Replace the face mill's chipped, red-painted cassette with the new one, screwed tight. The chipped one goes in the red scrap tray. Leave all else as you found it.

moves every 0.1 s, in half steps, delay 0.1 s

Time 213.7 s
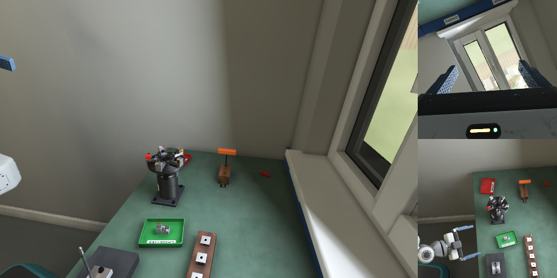C525 R420512323593534514499465594110e295445355

hold
B503500504
B509500515
B518501532
R505502502 B526501550
B534501567
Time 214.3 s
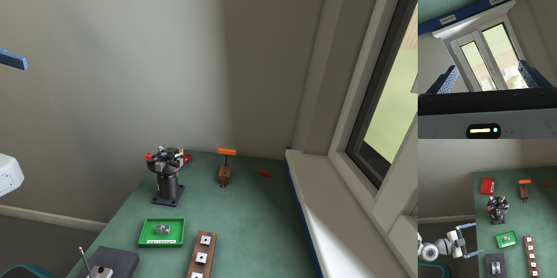C525 R425512326592534517496465593110e298445354

R501500502 B540502583
B544503596
R502502503 B546504603
B545505605
B543506603
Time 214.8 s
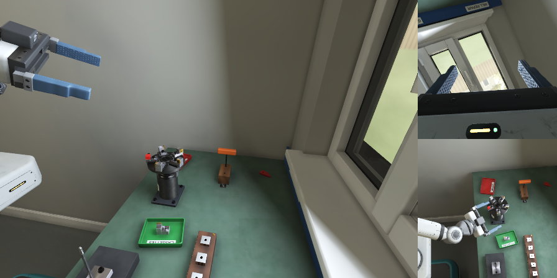C525 R450512351586534537475465590110e318446349

B538507594
B530507578
B523510555
R498498501 B515513526
R503500501
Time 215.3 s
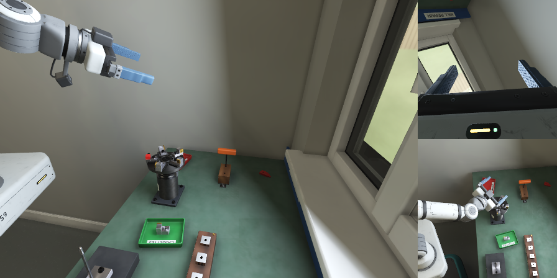C525 R462512383574535558453465581110e337446348

R497496490
hold
hold
hold
R500500500
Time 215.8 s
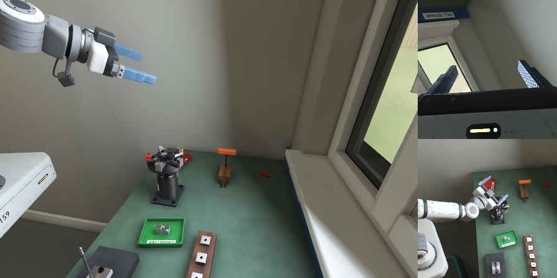C525 R462512382574535558453465581110e338445348

hold
hold
hold
hold
R500502500 B500500500
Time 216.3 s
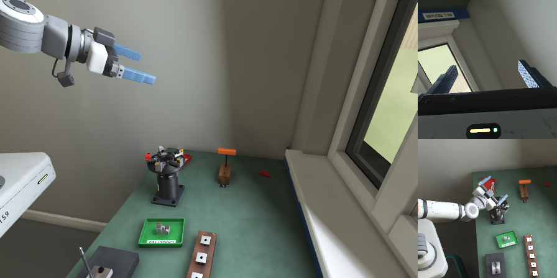C525 R462512382574534558453465581110e338445348

R500512500e500512500
R496526500e498530501
R503542501e500542500
R504548500e503544501
R497542499e500542500
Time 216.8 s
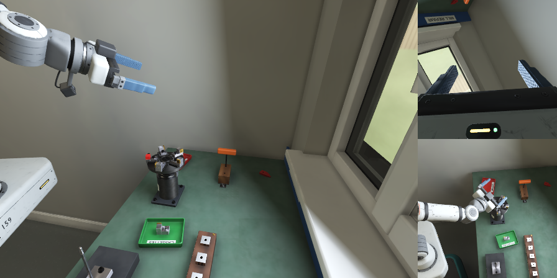C525 R462519382574535558453465581110e338451348

R497532499e496538500
Re497522499
hold
hold
R500502500
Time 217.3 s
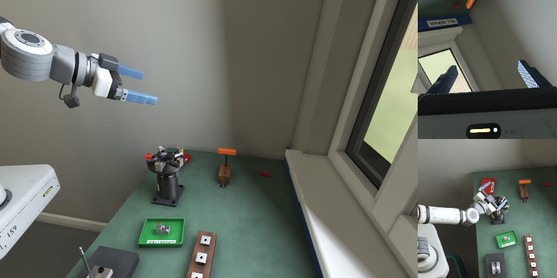C525 R462524382574534558453465581110e338458348

hold
R501502502500500500488
R513512511499496503500
R530526524499490507500
R547542538495480512500
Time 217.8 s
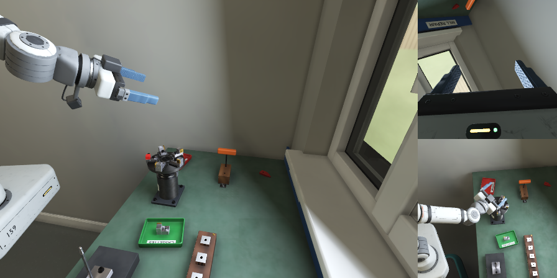C525 R465527385571536560451464580098e344458348

R553552548491470512500
R551552549489464513500
R546546545486460512500
R540542539484458512500
R536542535481460511500
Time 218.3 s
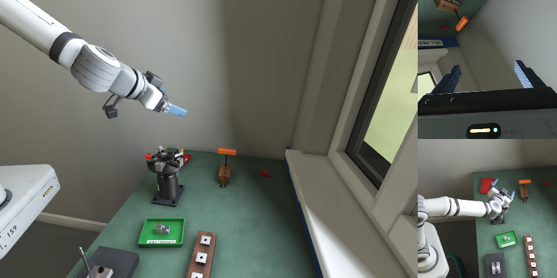C525 R477539396547550573434465566098e368460349

R535544533479460512500
R535542533478462510500
R536544530474462508500
R535542529472464507500
R534542527469466506500
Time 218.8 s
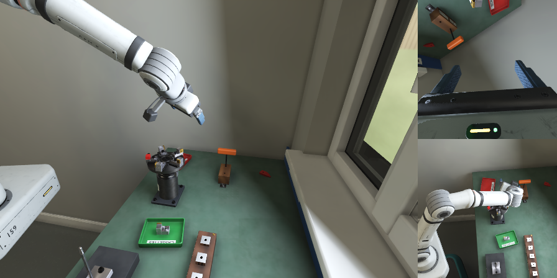C525 R488551405512571570415470544098e397471354

R535542526468468504500
R537542525465472504500
R536542523463474503500
R535542522462476501500
R537542521461478499500
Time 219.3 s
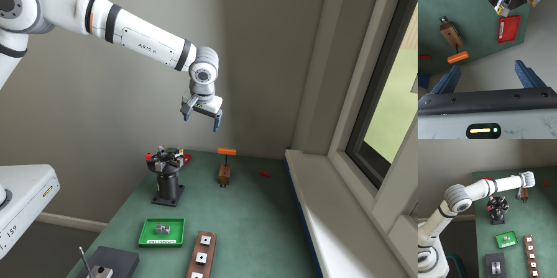C525 R496562411494588547407478530098e411482362

R538540518461482497500
R539542520460486495500
R545546523458488491500
R552556528462490489500
R555564533473494488500
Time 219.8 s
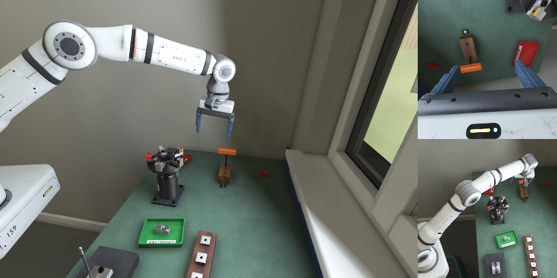C525 R508573416493599510403491522098e424500377

R555568536484498488500
R542560529493498492500
R526550518
R511526508
R503508501502500499500
